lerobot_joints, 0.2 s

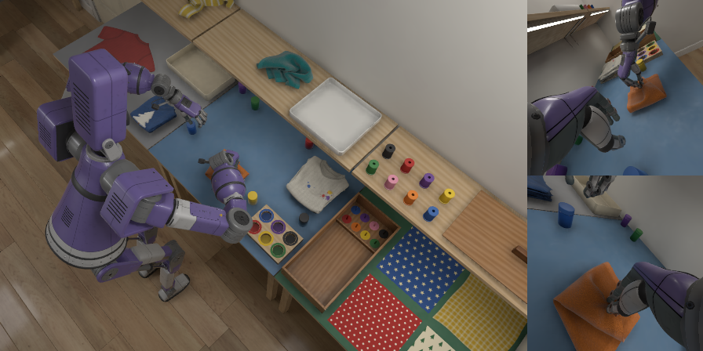R joints 74 43 -78 108 34 -58 44, 464 -91 769, -9 -5 -99, 88 46 -10, 0, tips 16 38 126, 23 52 126, 4 51 126, -13 47 122. L joints 92 58 -86 108 86 -36 -23, 480 126 865, 8 -8 -99, -42 90 -11, 29, tips 15 -25 124, 21 -69 125, 4 -69 125, -13 -69 122. Torso joints 429. Base. Camera -50 -808 2353, 33 33 -88, 71 -70 1
{"right_j1.pos": 73.6, "right_j2.pos": 43.4, "right_j3.pos": -78.5, "right_j4.pos": 108.1, "right_j5.pos": 34.3, "right_j6.pos": -58.0, "right_j7.pos": 44.0, "right_grip.pos": 0, "right_thumb_x.pos": 15.8, "right_thumb_y.pos": 37.7, "right_thumb_z.pos": 125.9, "right_index_x.pos": 23.0, "right_index_y.pos": 52.1, "right_index_z.pos": 126.3, "right_middle_x.pos": 4.0, "right_middle_y.pos": 50.6, "right_middle_z.pos": 126.4, "right_ring_x.pos": -12.7, "right_ring_y.pos": 47.0, "right_ring_z.pos": 121.9, "left_j1.pos": 91.8, "left_j2.pos": 58.3, "left_j3.pos": -86.2, "left_j4.pos": 107.9, "left_j5.pos": 86.3, "left_j6.pos": -36.2, "left_j7.pos": -22.8, "left_grip.pos": 31, "left_thumb_x.pos": 14.8, "left_thumb_y.pos": -24.7, "left_thumb_z.pos": 124.4, "left_index_x.pos": 21.1, "left_index_y.pos": -68.9, "left_index_z.pos": 125.4, "left_middle_x.pos": 3.9, "left_middle_y.pos": -69.2, "left_middle_z.pos": 125.3, "left_ring_x.pos": -12.7, "left_ring_y.pos": -69.3, "left_ring_z.pos": 121.9, "t1.pos": 429.3, "forward.pos": 0.0, "left.pos": 0.0, "turn_left.pos": 0.0}

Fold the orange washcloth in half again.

{"right_j1.pos": 72.2, "right_j2.pos": 46.2, "right_j3.pos": -76.6, "right_j4.pos": 114.2, "right_j5.pos": 30.7, "right_j6.pos": -61.7, "right_j7.pos": 49.9, "right_grip.pos": 0, "right_thumb_x.pos": 17.2, "right_thumb_y.pos": 60.5, "right_thumb_z.pos": 117.4, "right_index_x.pos": 20.0, "right_index_y.pos": 38.5, "right_index_z.pos": 120.8, "right_middle_x.pos": 4.6, "right_middle_y.pos": 43.1, "right_middle_z.pos": 122.4, "right_ring_x.pos": -12.7, "right_ring_y.pos": 47.4, "right_ring_z.pos": 121.9, "left_j1.pos": 91.8, "left_j2.pos": 58.3, "left_j3.pos": -86.2, "left_j4.pos": 107.9, "left_j5.pos": 86.2, "left_j6.pos": -36.2, "left_j7.pos": -22.8, "left_grip.pos": 31, "left_thumb_x.pos": 14.9, "left_thumb_y.pos": -24.5, "left_thumb_z.pos": 124.4, "left_index_x.pos": 21.0, "left_index_y.pos": -68.8, "left_index_z.pos": 125.3, "left_middle_x.pos": 3.9, "left_middle_y.pos": -69.2, "left_middle_z.pos": 125.2, "left_ring_x.pos": -12.6, "left_ring_y.pos": -69.1, "left_ring_z.pos": 121.9, "t1.pos": 429.3, "forward.pos": 0.1, "left.pos": -0.1, "turn_left.pos": 0.0}
